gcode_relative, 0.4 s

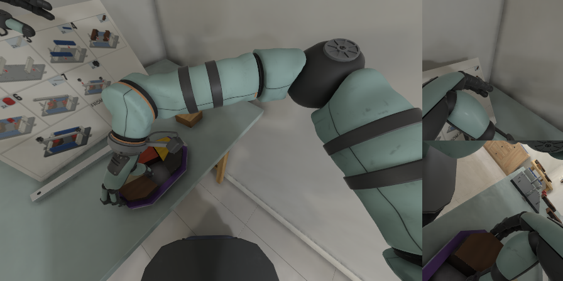R 310 168 35, 0 0 -100, -77 63 0, 67, tips 12 0 105, 18 79 106, 4 79 105. L 471 245 301, 28 -77 -57, -94 -34 0, 81, tips 13 9 104, 17 -87 105, 3 -88 105. Base. Camera 207 0 368, 57 -2 -82, -2 -100 1

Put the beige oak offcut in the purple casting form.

T1 G91 G1 X6.1 Y-23.0 Z25.3 A-2.2 B1.7 C5.2 S66.8
